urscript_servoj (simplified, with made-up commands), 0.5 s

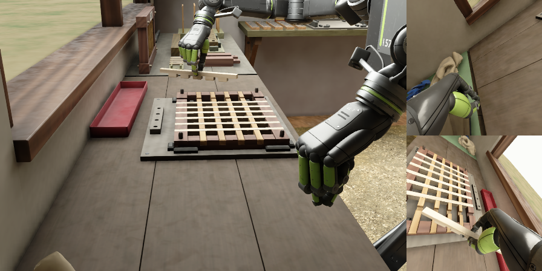R joints 41 78 -34 85 108 -71 -50, 455 -452 84, 1 0 -100, 66 75 0, 2, tips 15 35 123, 16 59 125, 6 45 62, -10 42 56, -22 42 51. L joints 98 84 -102 121 64 -58 45, 444 356 85, -1 -1 -100, -100 -1 1, 0, tips 14 -38 123, 19 -49 125, 6 -44 68, -10 -41 60, -21 -40 55. Torso joints 372. Base. Camera 706 836 378, -19 -91 -36, -98 20 -1
right: servoj([0.7168, 1.3595, -0.5982, 1.4776, 1.8779, -1.2404, -0.8754])
right: rq_move(249)
right: set_thumb([0.015, 0.035, 0.123])
right: set_index([0.016, 0.059, 0.125])
right: set_middle([0.006, 0.045, 0.062])
right: set_ring([-0.010, 0.042, 0.056])
right: set_little([-0.022, 0.042, 0.051])
left: servoj([1.7173, 1.4589, -1.7848, 2.1046, 1.1200, -1.0134, 0.7918])
left: rq_move(255)
left: set_thumb([0.014, -0.038, 0.123])
left: set_index([0.019, -0.049, 0.125])
left: set_middle([0.006, -0.044, 0.068])
left: set_ring([-0.010, -0.041, 0.060])
left: set_little([-0.021, -0.040, 0.055])
set_torso([0.372])
set_base([0.000, 0.000, 0.0000])

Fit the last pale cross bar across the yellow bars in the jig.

right: servoj([0.7451, 1.3381, -0.6463, 1.6283, 1.9521, -1.3422, -1.0444])
right: rq_move(255)
right: set_thumb([0.017, 0.046, 0.120])
right: set_index([0.018, 0.050, 0.122])
right: set_ring([-0.010, 0.043, 0.055])
left: servoj([1.7165, 1.4593, -1.7854, 2.1048, 1.1187, -1.0121, 0.7923])
left: set_thumb([0.015, -0.041, 0.122])
left: set_index([0.019, -0.051, 0.125])
set_base([0.000, 0.000, 0.0003])
